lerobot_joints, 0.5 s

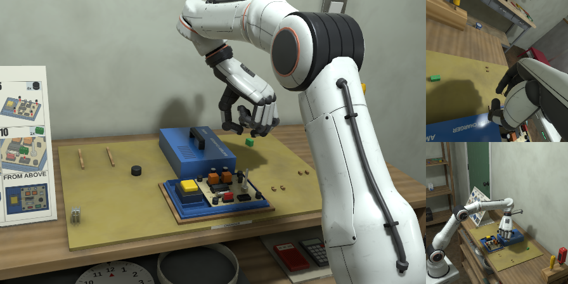R joints 8 33 66 -77 131 77, 607 -196 922, -2 2 -100, -71 -71 0, 5, tips 25 48 154, 25 86 157, 9 62 105, -14 57 94, -31 55 84. Torso joints 346. Base. Camera -108 389 1310, 75 -52 -41, -53 -84 9
{"j1.pos": 8.3, "j2.pos": 33.0, "j3.pos": 66.1, "j4.pos": -76.9, "j5.pos": 131.3, "j6.pos": 77.1, "grip.pos": 4, "thumb_x.pos": 24.6, "thumb_y.pos": 47.8, "thumb_z.pos": 154.4, "index_x.pos": 25.2, "index_y.pos": 86.0, "index_z.pos": 157.1, "middle_x.pos": 9.1, "middle_y.pos": 61.8, "middle_z.pos": 104.9, "ring_x.pos": -14.3, "ring_y.pos": 56.9, "ring_z.pos": 93.8, "little_x.pos": -30.8, "little_y.pos": 55.0, "little_z.pos": 84.3, "t1.pos": 345.6, "forward.pos": 0.0, "left.pos": 0.0, "turn_left.pos": 0.0}

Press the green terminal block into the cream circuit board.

{"j1.pos": 13.0, "j2.pos": 36.4, "j3.pos": 61.3, "j4.pos": -68.2, "j5.pos": 100.8, "j6.pos": 63.0, "grip.pos": 4, "thumb_x.pos": 24.6, "thumb_y.pos": 47.1, "thumb_z.pos": 154.3, "index_x.pos": 25.0, "index_y.pos": 86.3, "index_z.pos": 157.3, "middle_x.pos": 9.0, "middle_y.pos": 62.0, "middle_z.pos": 105.1, "ring_x.pos": -14.4, "ring_y.pos": 56.9, "ring_z.pos": 93.8, "little_x.pos": -30.4, "little_y.pos": 54.9, "little_z.pos": 84.2, "t1.pos": 345.5, "forward.pos": 0.0, "left.pos": 0.0, "turn_left.pos": 0.0}
